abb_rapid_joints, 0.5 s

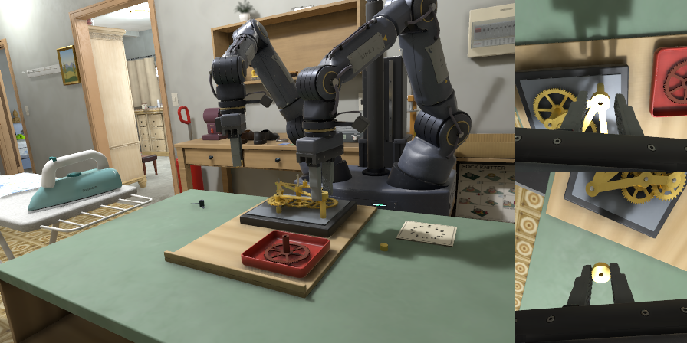R joints 13 17 23 100 -28 70 -97, 433 -231 140, 0 0 -100, 89 46 1, 22. L joints -41 43 -21 85 -4 62 108, 483 17 91, 0 -1 -100, 99 -16 0, 34. Torso joints 483. Base. Camera 1162 298 311, -82 -53 -22, -53 85 -8
T_ROB_R: MoveAbsJ [13.3,16.9,23.3,100.4,-28.2,69.6,-96.6], vmax, fine, tool0;
T_ROB_R: g_MoveTo 22.1;
T_ROB_L: MoveAbsJ [-40.9,43.0,-20.7,84.9,-4.4,62.4,107.5], vmax, fine, tool0;
T_ROB_L: g_MoveTo 34.1;
Set_torso [483.4];
Set_base [0.0,0.0,0.0];

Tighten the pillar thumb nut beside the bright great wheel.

T_ROB_R: g_MoveTo 0.3;
T_ROB_L: MoveAbsJ [-40.7,43.0,-20.2,85.0,-4.7,62.4,106.1], vmax, fine, tool0;
T_ROB_L: g_MoveTo 0.1;
Set_base [-0.1,0.2,0.0];
